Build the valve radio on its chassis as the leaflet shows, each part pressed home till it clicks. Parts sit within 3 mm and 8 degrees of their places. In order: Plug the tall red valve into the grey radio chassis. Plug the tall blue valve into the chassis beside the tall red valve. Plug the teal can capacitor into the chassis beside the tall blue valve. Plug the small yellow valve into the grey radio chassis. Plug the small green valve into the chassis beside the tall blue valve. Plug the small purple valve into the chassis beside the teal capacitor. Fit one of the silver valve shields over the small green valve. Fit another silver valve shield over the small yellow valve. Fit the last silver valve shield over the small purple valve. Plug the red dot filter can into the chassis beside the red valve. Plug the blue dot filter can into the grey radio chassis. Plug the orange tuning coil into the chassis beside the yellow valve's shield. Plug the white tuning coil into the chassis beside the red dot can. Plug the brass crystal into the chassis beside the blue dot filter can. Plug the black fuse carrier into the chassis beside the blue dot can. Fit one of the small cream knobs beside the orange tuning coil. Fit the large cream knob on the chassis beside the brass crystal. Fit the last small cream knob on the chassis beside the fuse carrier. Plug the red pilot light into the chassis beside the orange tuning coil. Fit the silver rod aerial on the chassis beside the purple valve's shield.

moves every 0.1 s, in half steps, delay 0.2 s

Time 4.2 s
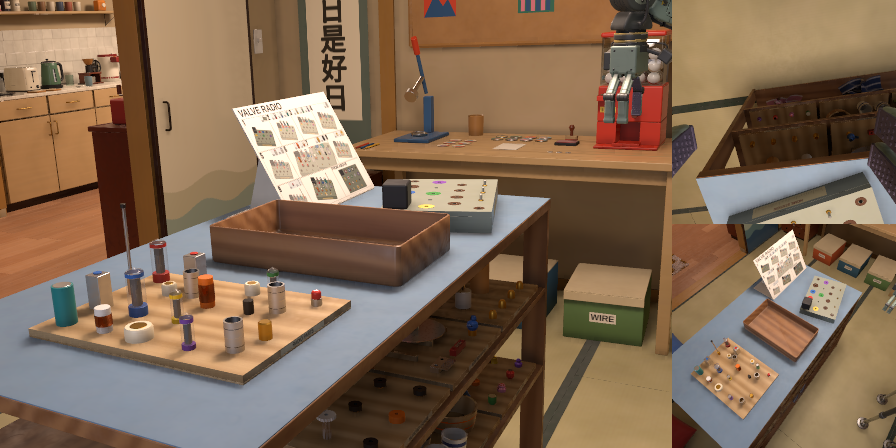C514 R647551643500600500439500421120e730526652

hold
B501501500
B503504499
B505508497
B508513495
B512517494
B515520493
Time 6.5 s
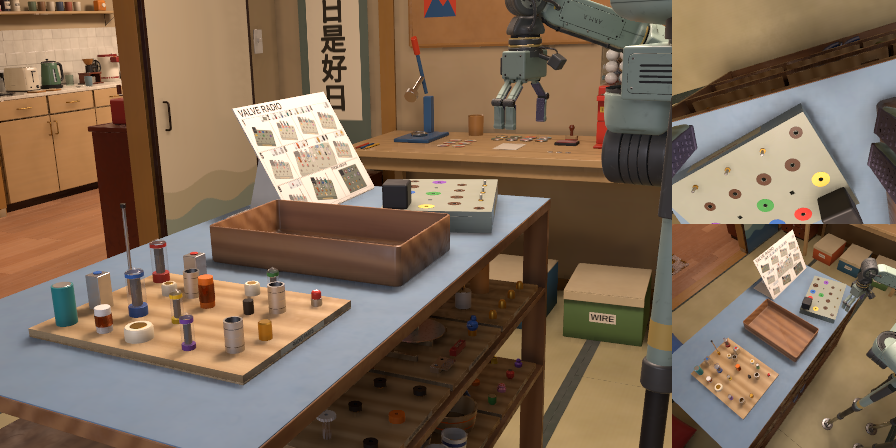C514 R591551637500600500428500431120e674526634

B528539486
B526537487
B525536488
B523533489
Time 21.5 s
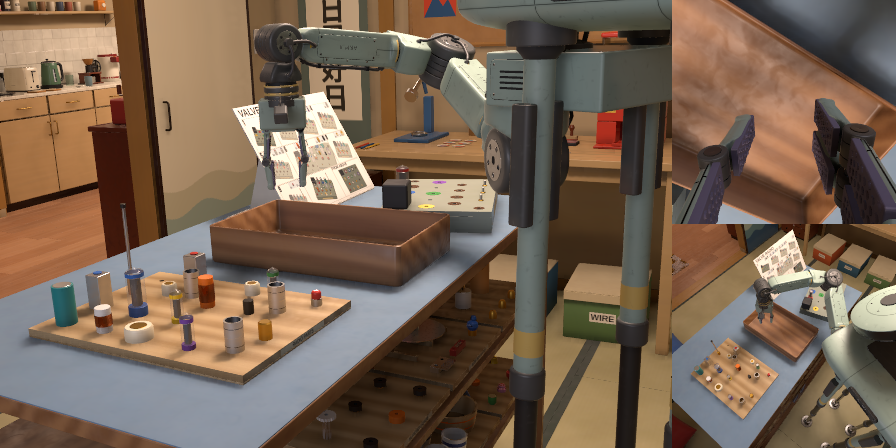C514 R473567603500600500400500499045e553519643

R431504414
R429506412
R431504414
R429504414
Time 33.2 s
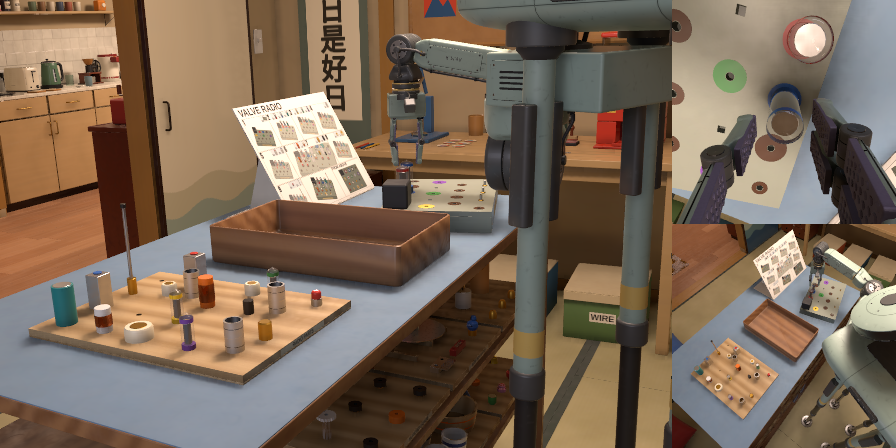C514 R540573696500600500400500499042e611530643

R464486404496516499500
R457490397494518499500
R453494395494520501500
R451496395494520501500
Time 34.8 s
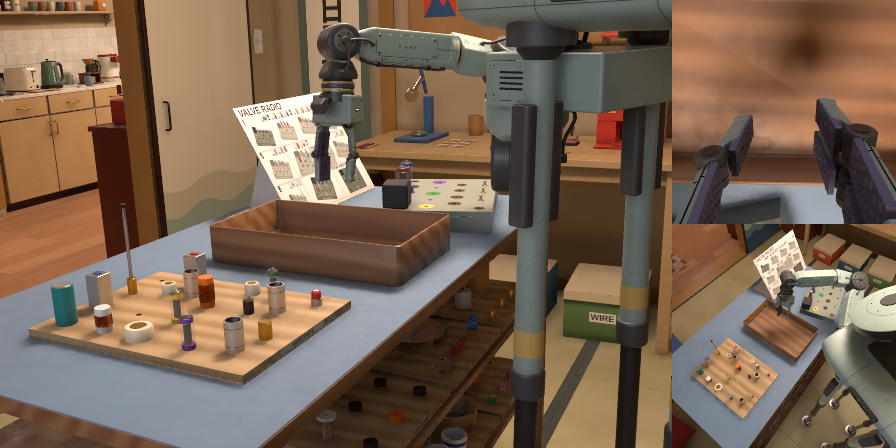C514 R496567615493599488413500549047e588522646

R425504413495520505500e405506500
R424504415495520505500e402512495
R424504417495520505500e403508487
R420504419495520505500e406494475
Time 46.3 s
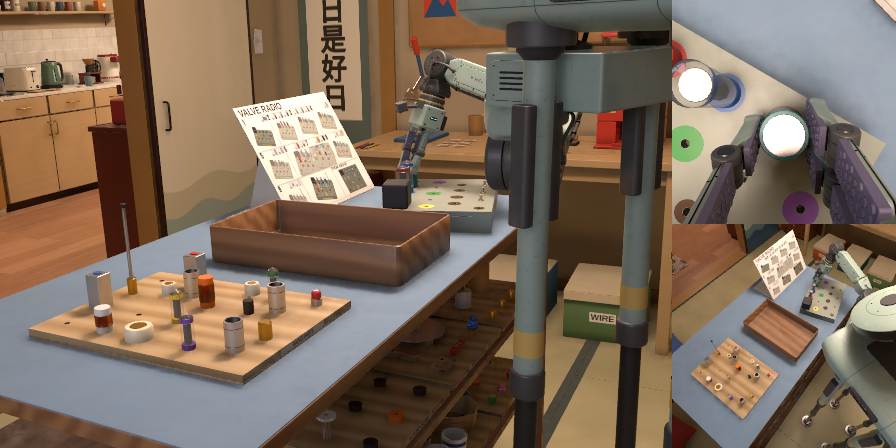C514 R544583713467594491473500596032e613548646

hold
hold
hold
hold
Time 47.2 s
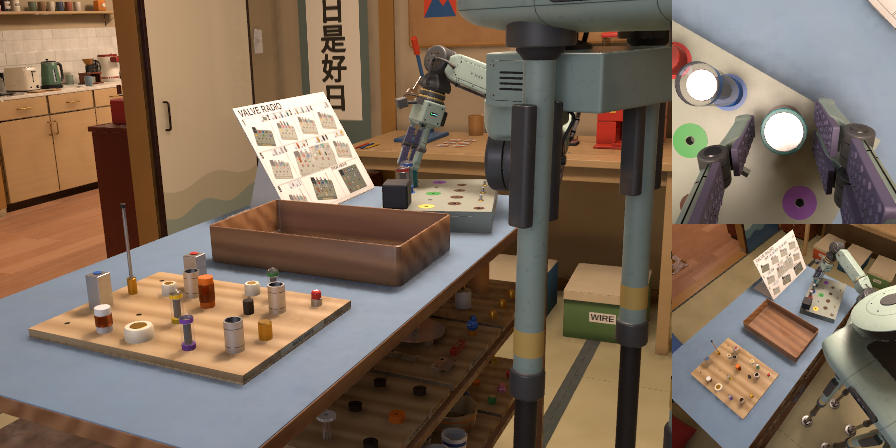C514 R544578713467594491473500596045e612547646

R485478476500502500500
R475478460500504500500
R462478436500508498500
R453482417501512496500
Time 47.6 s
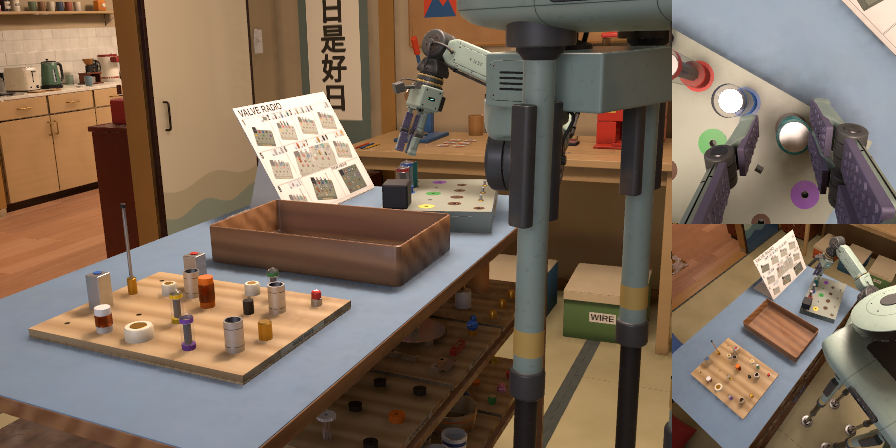C514 R542570709467594491474500597035e612542645

R446486408501516496500
R444490404499516496500
R442494402499516494500
R442496402499516494500
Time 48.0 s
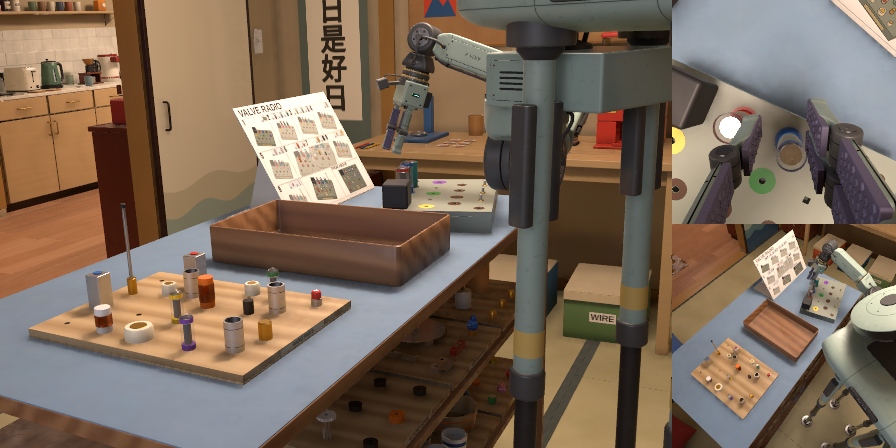C514 R532567691469595496483499599034e617539642

R444496404499516496500
R442498402499516496500
R442500404499516496500
R441500399499516496500
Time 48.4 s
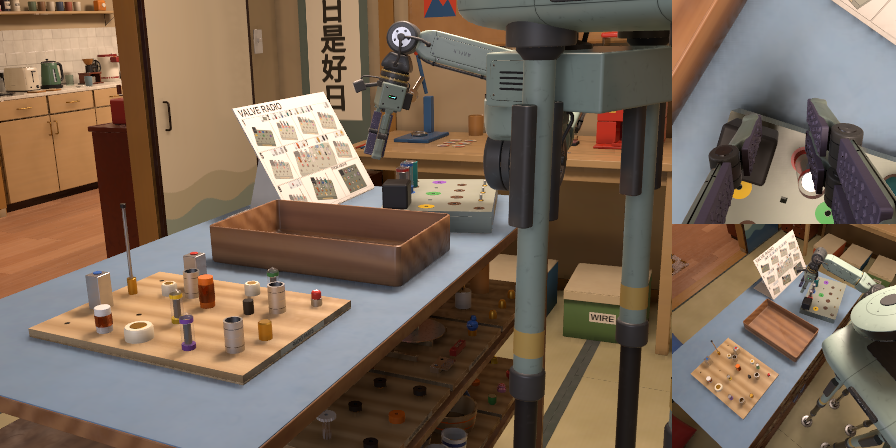C514 R520566671473596499495500600034e617534641

R442500402499516496500
R444502404499516496500
R444502404499516496500e442464508
R444502404499516496500e429490521
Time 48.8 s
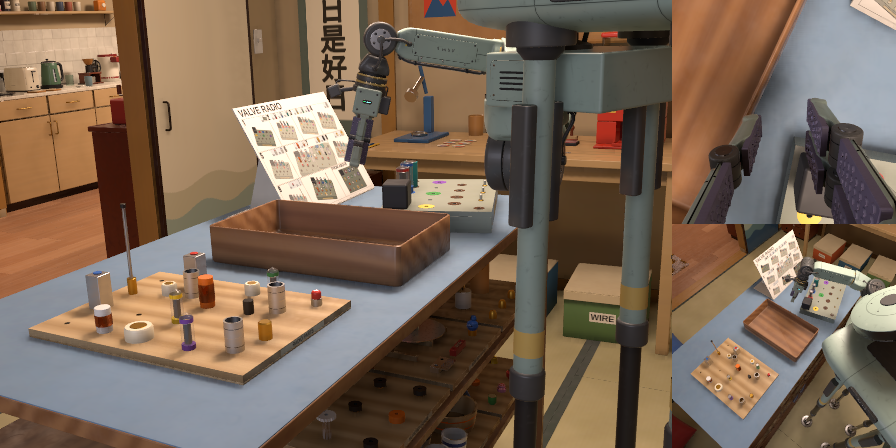C514 R507566649477597502508500600034e611527642

R442504404497516496500e420494522
R442506406497516496500e408502522
R444504404499516494500e401496515
R442504402499516496500e391504512
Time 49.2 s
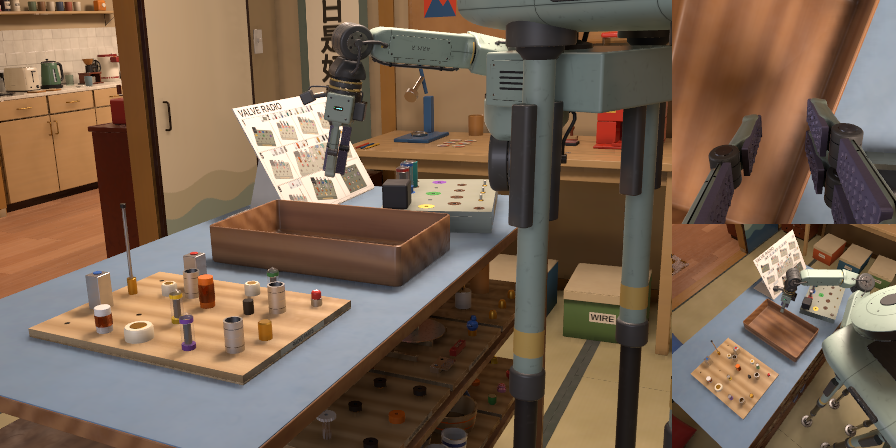C514 R495567629481598504520500598034e596522645

R442504402499516496500e391494502
R444506404497516496500e390498495
R442506402497516496500e383500486
R444506404497516496500e388492475
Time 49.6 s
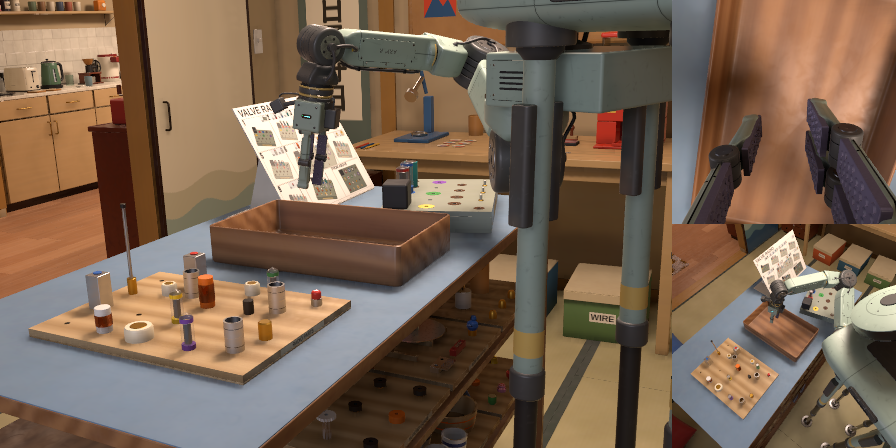C514 R483568608486599505531499595034e574521647

R444506402499516496500e387498469
R444506404499516496500e386510463
R442508404497516496500e393504454
R442508402496516497500e402492445
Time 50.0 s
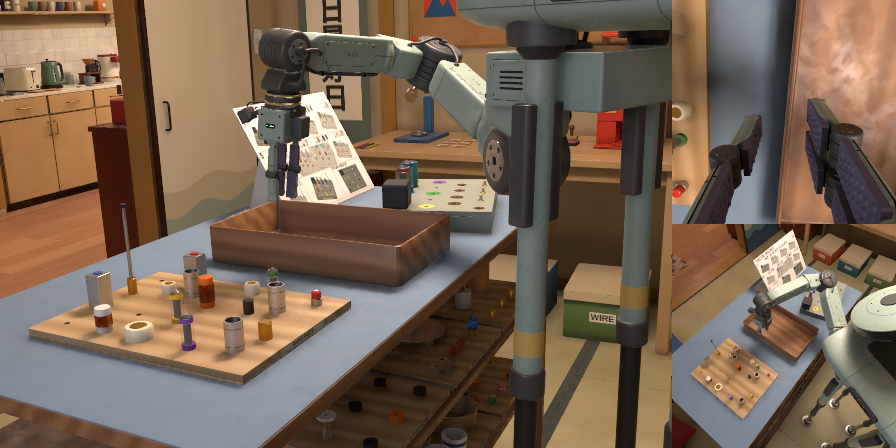C514 R471569587490599505543499590034e549520642

R444508402496516497500
R444510404496516497500
R442512404496516497500
R442514404496516497500
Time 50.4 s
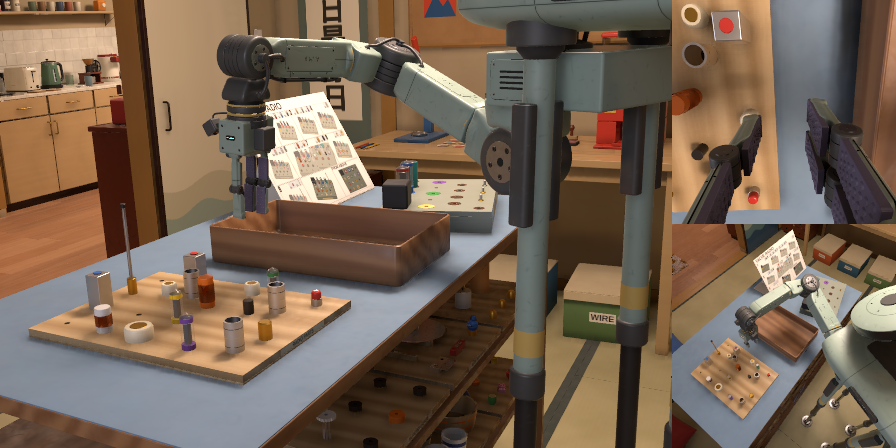C514 R459571566495600504553500585034e527519630

R442514402496516497500
R446516406496516497500
R444522404496516497500
R445528410496514497500
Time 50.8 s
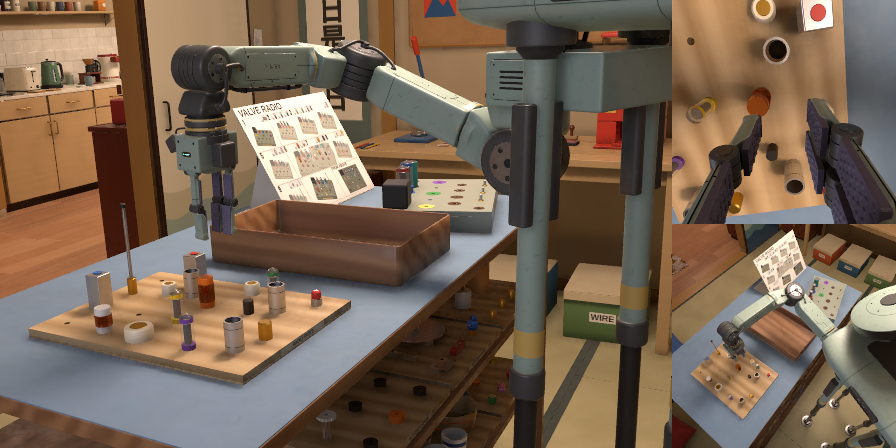C514 R447574545498600502563499578034e510519613

R457530430496510499500
R470532452
R483532478
R493528493
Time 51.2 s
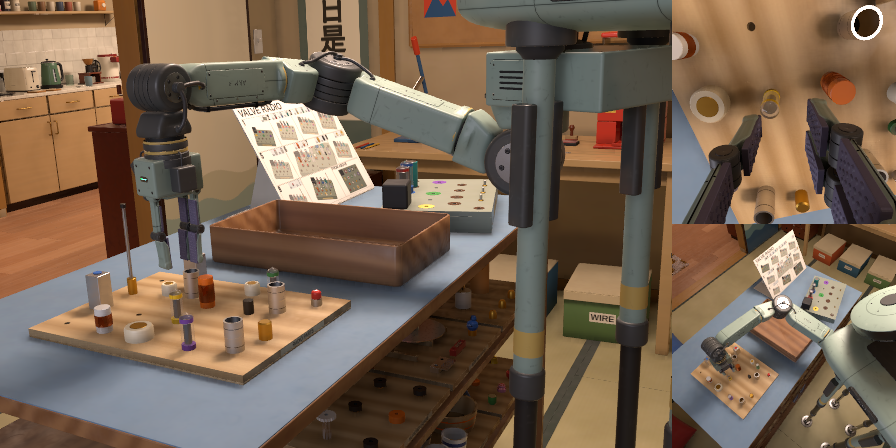C514 R437580528501600500570499571034e498523596

R498518500
hold
hold
hold
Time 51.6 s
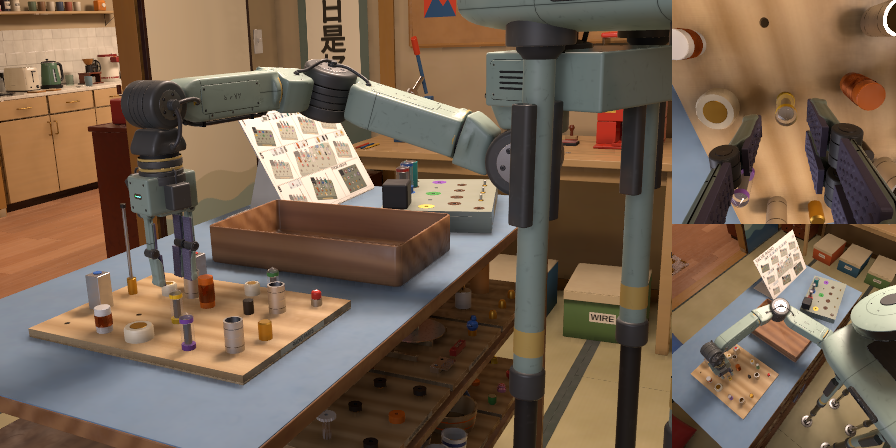C514 R436584526500600500570500572034e496526593

R502528502
R502552502500500500493
R502552500
R502534498
R502516500
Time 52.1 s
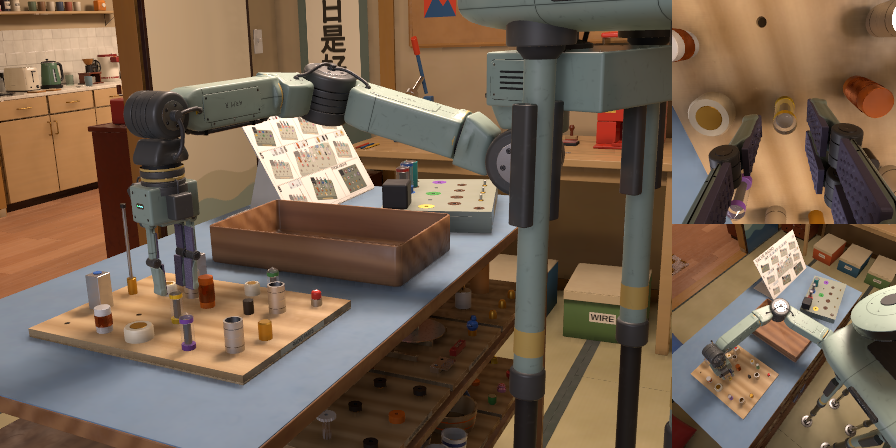C514 R436590526500600500570500572034e495529594

hold
hold
R500500498500500500473
hold
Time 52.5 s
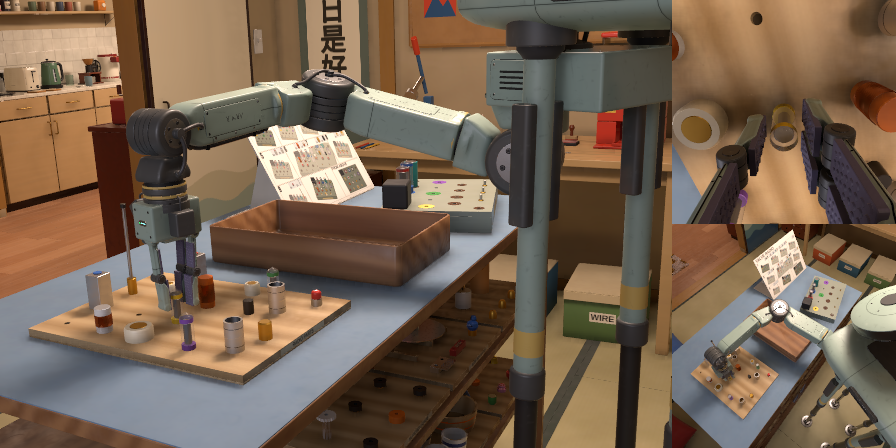C514 R436594526500600500570500571027e495531595

hold
hold
hold
hold
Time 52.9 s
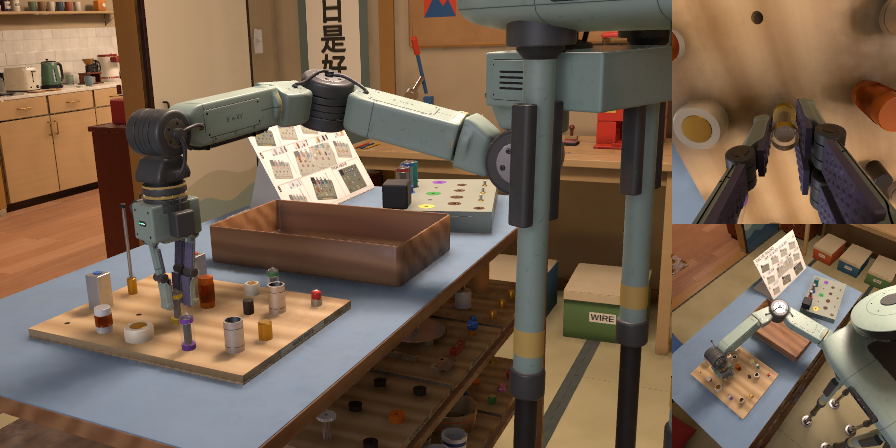C514 R436594526500600500570500571018e495531594

hold
hold
R500474500
R501446504
R514430518
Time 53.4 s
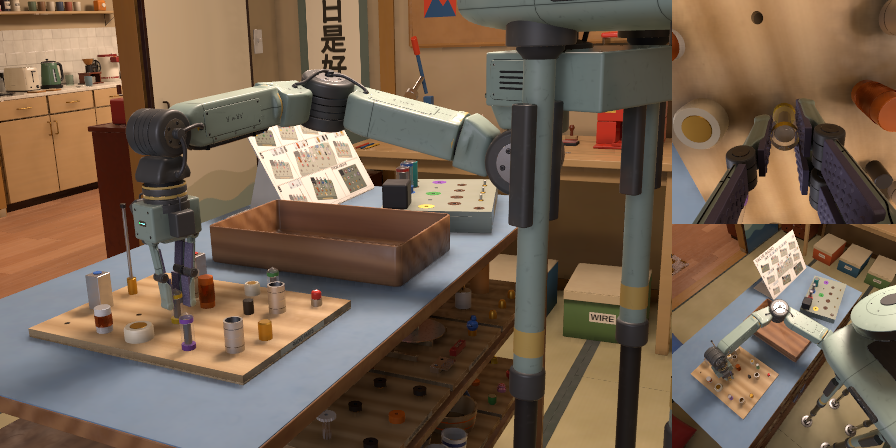C514 R436594526500600500570500571017e495531594

R528430534e528470536
R545442556
R559454572
R570466584e557492588
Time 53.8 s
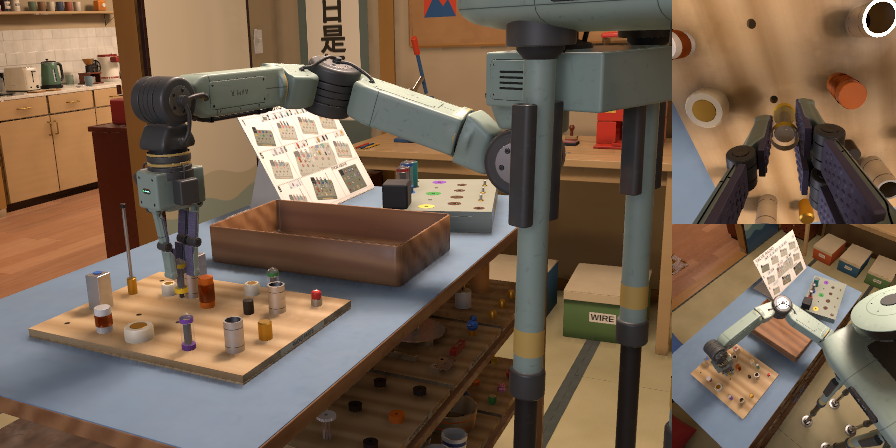C514 R439581529499600500570500572017e498525598

R571474586e557512590
R571480586e563512585
R573482588e572502578
R573486586e579500573
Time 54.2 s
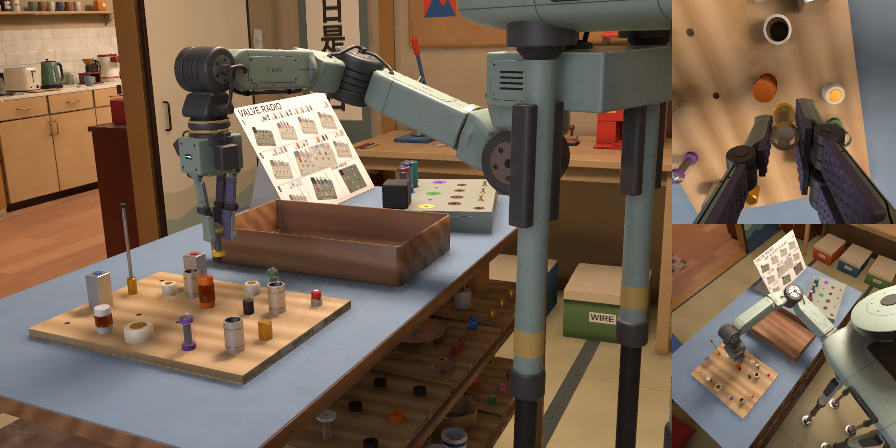C514 R453573546499600500570501572017e510522616

R571488586e584502570
R571490588e586508564
R571492586e593504557
R573494586e604498550
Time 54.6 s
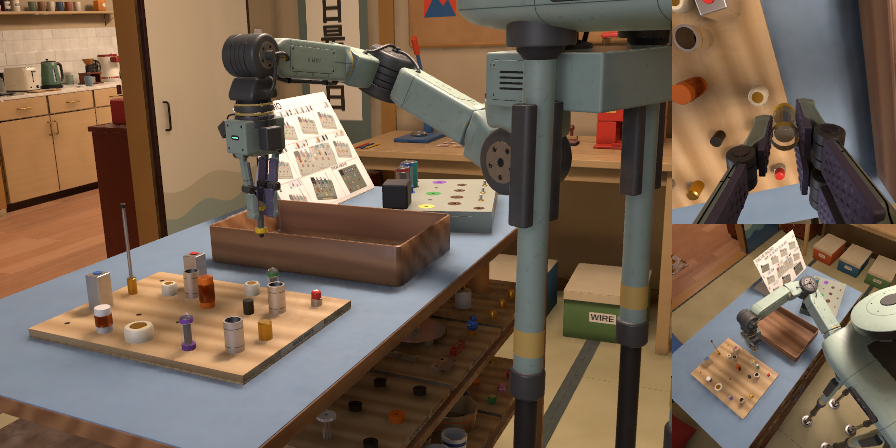C514 R468570565499600500570501571017e527523632

R573494588
R573496588
R571496586
R573496588
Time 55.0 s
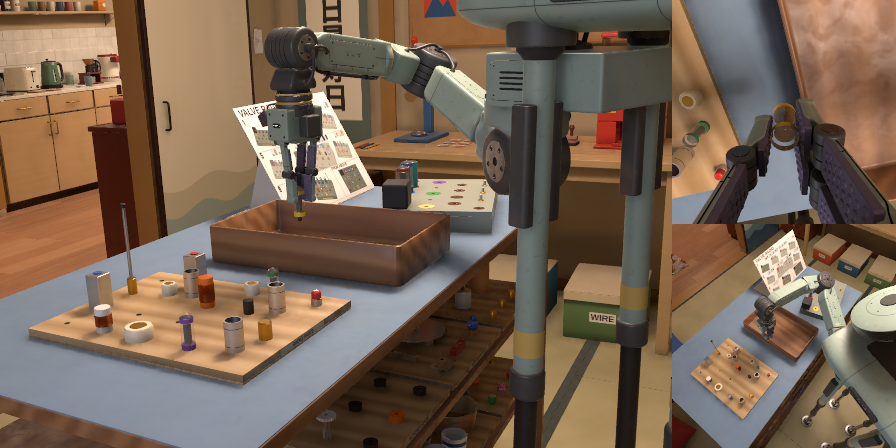C514 R483568583499600500570501571017e549524644

R575496589e617512516
R573498588e629490501
R571498588e620498494
R573500588e617500485
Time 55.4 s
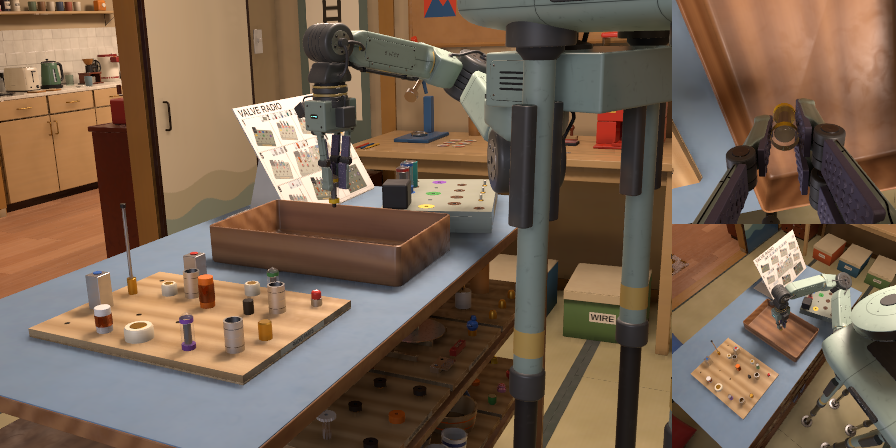C514 R499567602499600500570501571017e573528649

R573502588e612498477
R573502588e609490466
R573502588e600494463
R571502586e585504465
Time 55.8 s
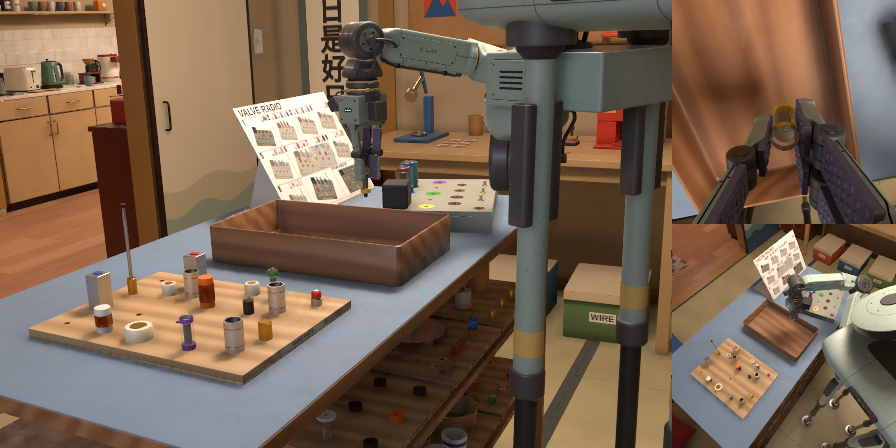C514 R514567620500600500570501572017e598527646

R573506588e580496458
R575510589e572502461
R571514586e561512468
R566524581e553502465
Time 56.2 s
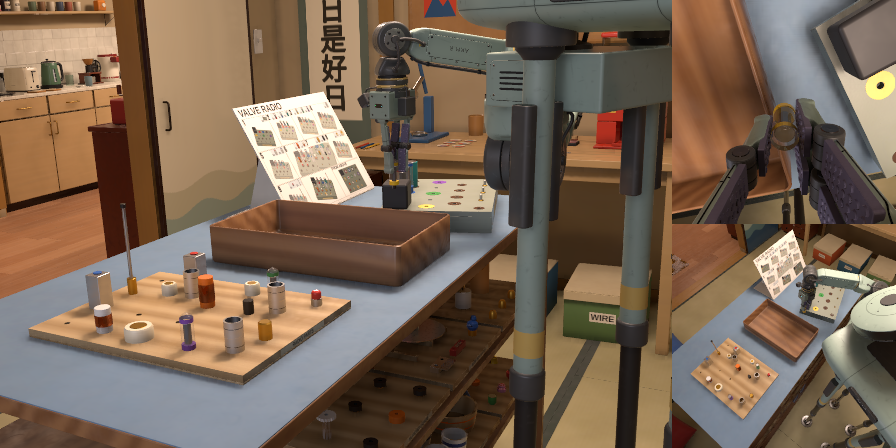C514 R530568639500600499570501572017e618527638

R559534572e542500469
R540538548
R515538520
R503526504
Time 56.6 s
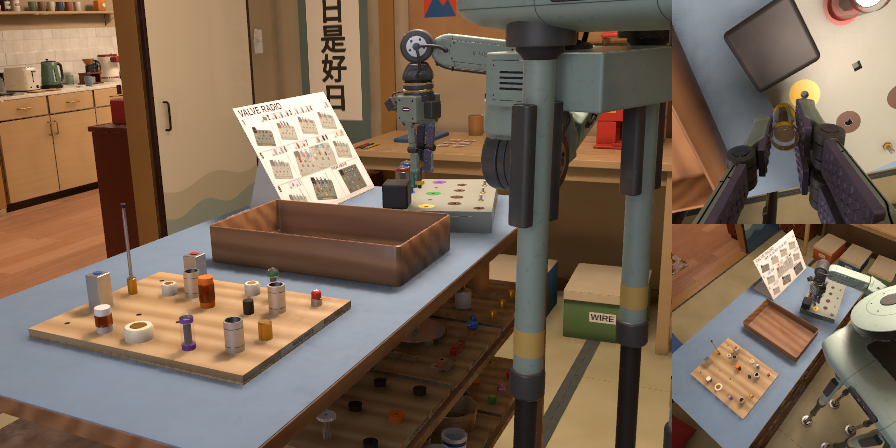C514 R544573656500600499570501572017e629528631

hold
hold
hold
R498514500
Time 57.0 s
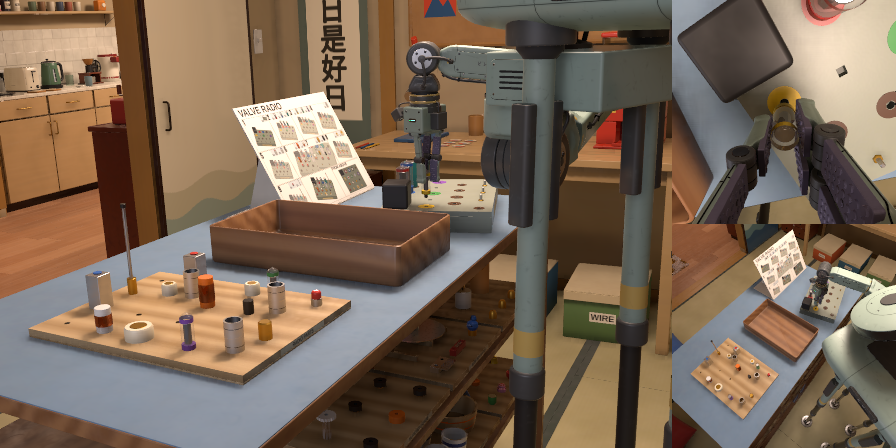C514 R546578659500600500570500572017e631531631

R500528500
R500528500
R500522500
R500522500
